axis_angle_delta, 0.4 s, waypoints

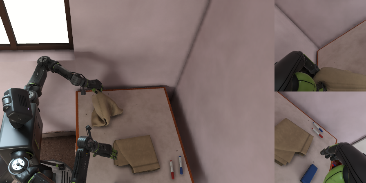R 476 -152 339, 0 0 -100, 100 0 0, 96, tips 15 -12 123, 21 106 124, 4 106 125, -13 107 122, -28 104 102. L 476 346 289, 25 5 -97, -95 -16 -26, 0, tips 14 -37 125, 22 -52 126, 1 -52 126, -12 -47 122, -28 -49 109. Base. Camera 399 -751 1673, 20 61 -77, 98 -16 13

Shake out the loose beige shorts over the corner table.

right position: 0.0 0.0 0.0; rotation: 1.00 -0.02 -0.01 0.1; thumb: 0.0 0.0 0.0
left position: 0.5 -0.4 4.5; rotation: -0.02 -0.99 -0.14 3.1; gripper: 0.0; thumb: 0.7 -4.2 -2.3; index: -0.4 2.6 -1.3; middle: 0.4 1.2 -0.7; ring: 0.0 0.0 0.0; little: 0.0 0.0 0.0
base: 0.0 0.0 0.0
